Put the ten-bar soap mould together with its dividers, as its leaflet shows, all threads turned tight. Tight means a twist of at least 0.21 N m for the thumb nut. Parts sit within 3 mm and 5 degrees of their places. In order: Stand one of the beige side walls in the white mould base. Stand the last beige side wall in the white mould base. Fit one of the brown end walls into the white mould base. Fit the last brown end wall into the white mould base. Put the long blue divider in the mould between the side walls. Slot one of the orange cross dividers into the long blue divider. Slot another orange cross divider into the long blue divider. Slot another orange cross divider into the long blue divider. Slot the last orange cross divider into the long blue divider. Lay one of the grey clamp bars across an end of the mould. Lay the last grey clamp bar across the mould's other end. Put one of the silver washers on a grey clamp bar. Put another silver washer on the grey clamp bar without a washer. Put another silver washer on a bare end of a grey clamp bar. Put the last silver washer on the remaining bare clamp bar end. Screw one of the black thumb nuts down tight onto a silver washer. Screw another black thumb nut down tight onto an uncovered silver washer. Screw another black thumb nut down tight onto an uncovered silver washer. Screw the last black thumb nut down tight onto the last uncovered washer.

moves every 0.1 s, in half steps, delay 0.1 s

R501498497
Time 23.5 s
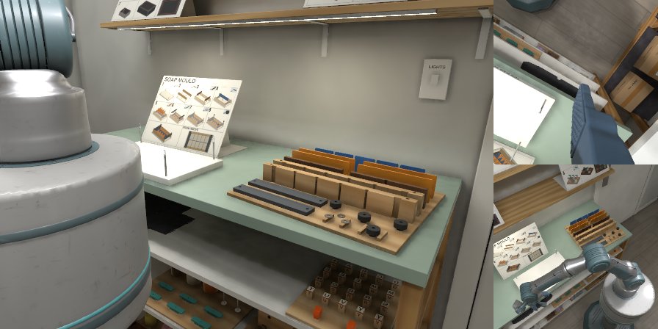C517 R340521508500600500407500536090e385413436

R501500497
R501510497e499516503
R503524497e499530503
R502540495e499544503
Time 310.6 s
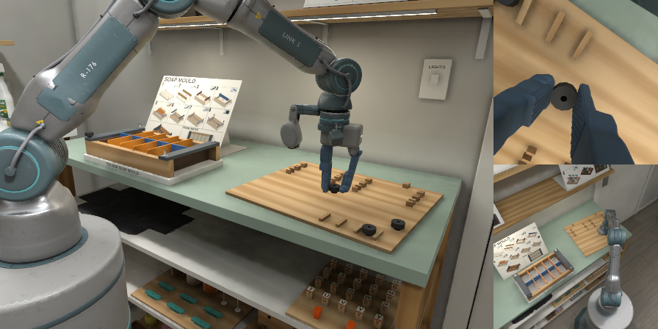C517 R546573441501600500408501540025e464469418

R408480586501442502500
R409480586501442502500
R408480585500440502500
R408480586502440502500
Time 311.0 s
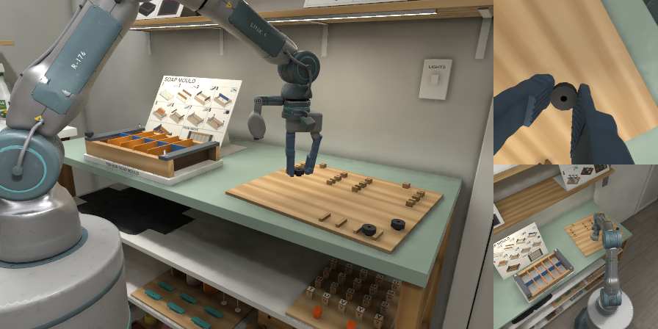C517 R528569458501600500400501499025e452461424

R407480587502442502500
R408480586502442502500
R408480587501442502500
R408480586502442501500
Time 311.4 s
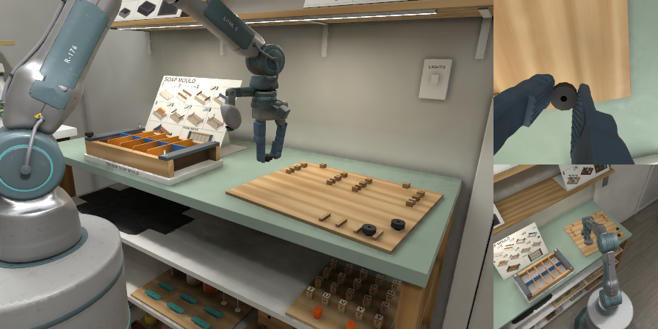C517 R507566478500600500411500454025e438456430

R407480587502442501500
R408480586502442501500
R409480586500442503500
R409480587501442501500
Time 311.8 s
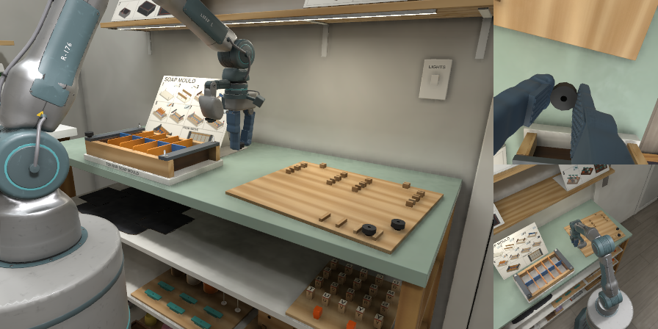C517 R489562496500600500437500422025e430454435

R409482588501440502500
R409484587501440502500
R408488589501442502500
R408492590501442502500
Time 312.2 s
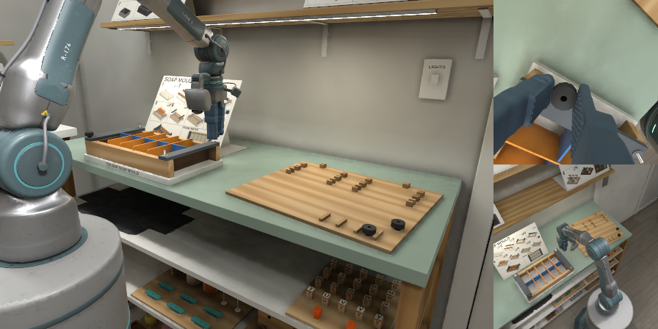C517 R471559514500600500475500403025e424455442

R407496588500442500500
R408498587502442500500
R408496586502442502500
R409496587502440502500
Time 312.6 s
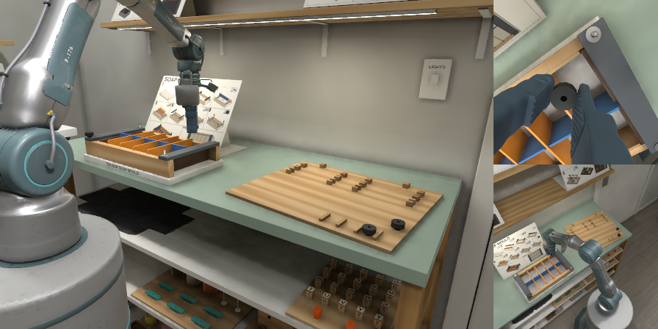C517 R454559529500600499511499401025e419457448

R411498589502440502500
R410500587502442501500
R410498587502442501500
R407498587502442501500
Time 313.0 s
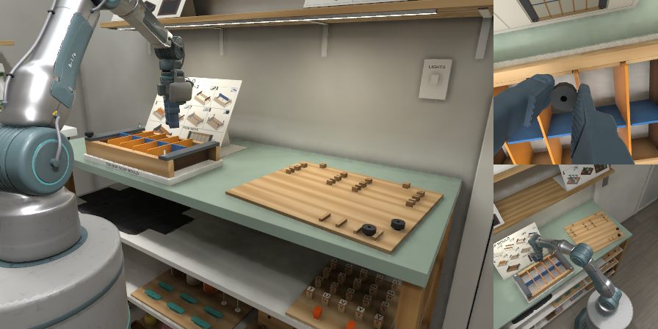C517 R433559550500600499555499417025e412464462

R408498588502440501500
R410498587502440501500
R411498587501442501500
R413498583501444502500
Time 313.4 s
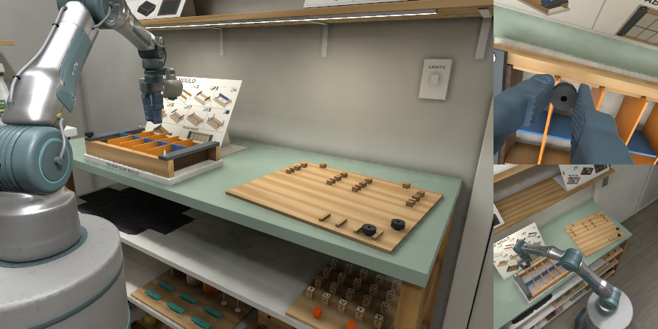C517 R415559568500600499585499447025e405475476

R422498575503450501500
R436498561503458501500
R461502537503472501500
R483506518501486502500
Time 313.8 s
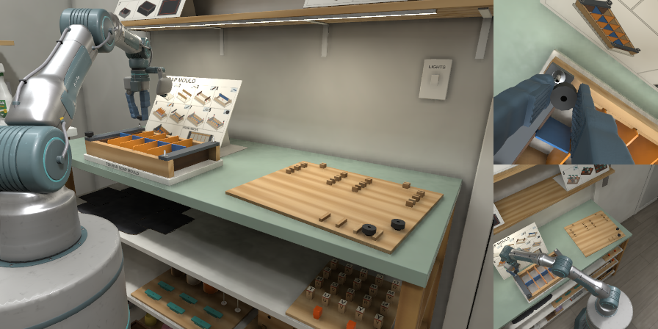C517 R401559581501600500597499475025e399487486

R495504503
hold
hold
R501496498502500500500
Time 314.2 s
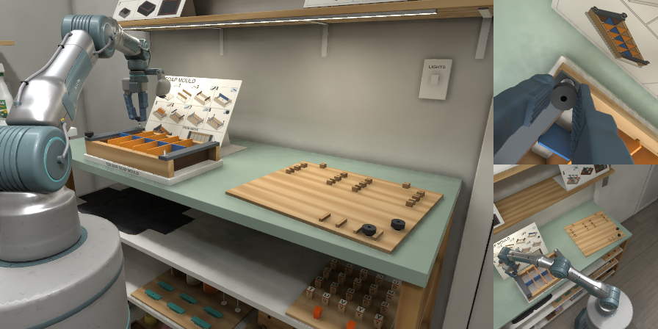C517 R400560582500600500597500476025e399488487

hold
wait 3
R503498495
R505498495
R505496495
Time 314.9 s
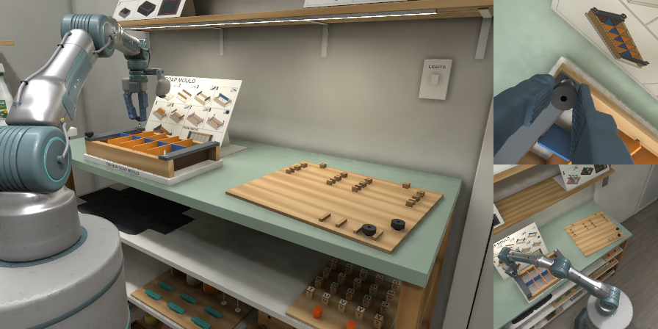C517 R400560582500600500597500476025e399488487

R503496495
hold
hold
R499504496
R499510496
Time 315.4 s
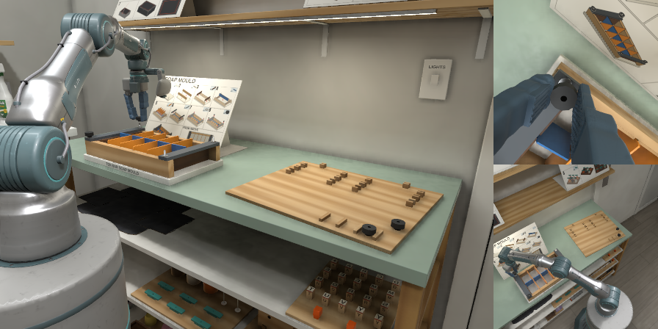C517 R401560581500600500597500476025e399487486

R499514496
R501514498
R501514498
R501512496500506500500
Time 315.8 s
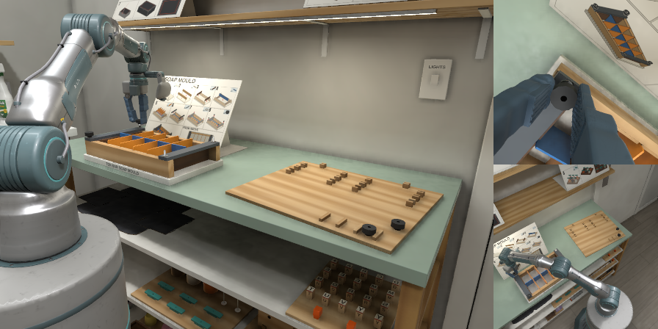C517 R400564581500600500597500476025e399488487

R501506494500526500500
R500500492500552500500
R496500489500582500500
R494500487500602500500
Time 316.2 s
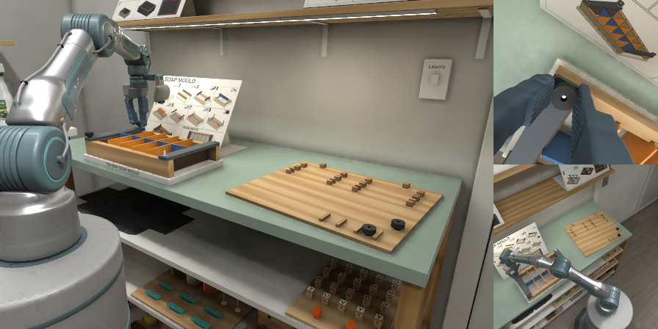C517 R400565581500600500591500459025e399487486

R492500488500612500500
R490500490500616500500
R488500492500616500500
R490500494499616502500
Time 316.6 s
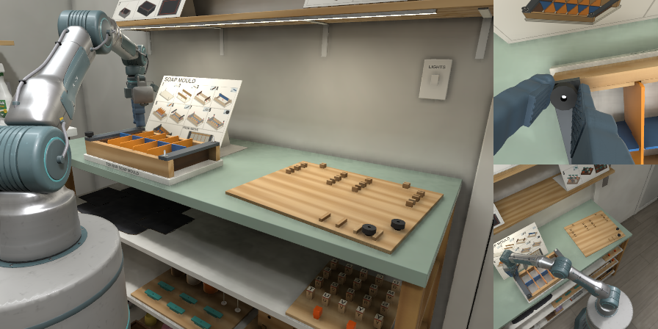C517 R398565579501600500528500404025e398485485

R489500496500616502500
R490500498500616502500
R490500502500616502500
R491500504501616502500
